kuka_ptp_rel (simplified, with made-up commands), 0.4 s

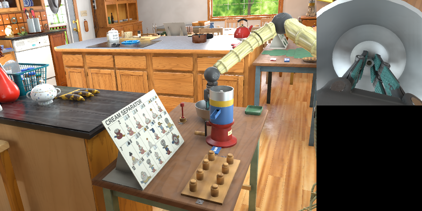R joints 121 46 39 107 -75 -59 -38, 719 -302 35, 0 0 -100, 100 -9 0, 19. Torso joints 528. Base. Camera 206 1205 668, 47 -82 -34, -88 -48 -7

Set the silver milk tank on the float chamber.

PTP_REL {A1 1.37, A2 0.13, A3 0.07, A4 0.33, A5 0.90, A6 -0.96, A7 -0.27}
GRIP(9.1)
